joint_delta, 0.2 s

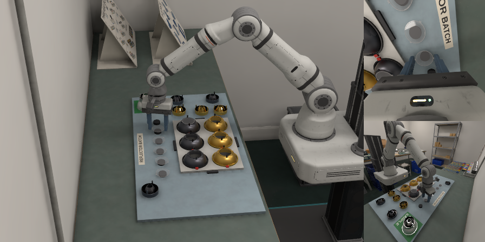R joints 7 41 88 0 51 -81, 658 -79 40, -1 0 -100, 96 -28 0, 51. Torso joints 420. Base. Camera 772 1612 1166, -10 -83 -54, -99 12 0

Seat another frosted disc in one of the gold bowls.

R505447551503501468497 B500500500
